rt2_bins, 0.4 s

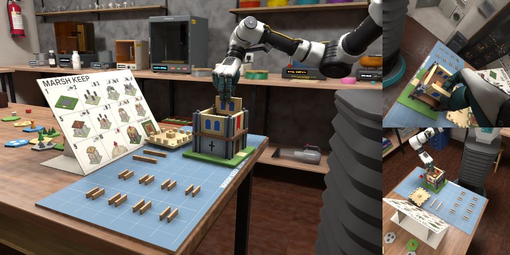R 427 -372 188, 3 1 -100, 30 95 2, 7, tips 15 34 124, 23 57 126, 6 57 125, -10 43 56, -22 42 51. Base. Camera 298 583 357, 25 -93 -27, -97 -26 0

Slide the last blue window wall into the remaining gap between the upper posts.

0 128 128 99 128 128 128 255 127 127 128 128 128 128 128 128 128 128 128 128 128 128 128 128 128 128
